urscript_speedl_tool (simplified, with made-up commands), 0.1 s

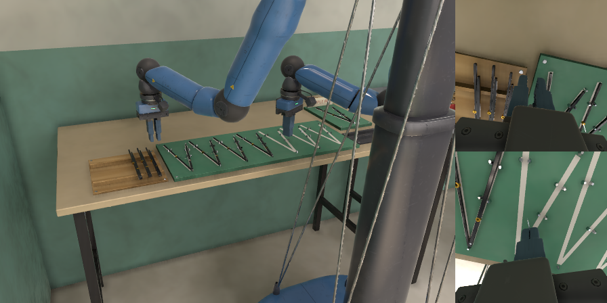R 208 503 1219, 0 100 0, 65 -1 76, 0. L -242 503 1174, 0 100 0, 91 0 41, 13. Base. Camera 547, 0 43 90, 100 0 0

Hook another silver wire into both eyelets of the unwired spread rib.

right: speedl(in_tool([0.137, -0.192, 0.021, 0.01, 0.00, -0.36]), a=5)
right: rq_move(255)
left: speedl(in_tool([0.004, -0.194, 0.005, 0.00, 0.00, 0.00]), a=5)
left: rq_move(220)
set_base([0.000, 0.000, 0.00])
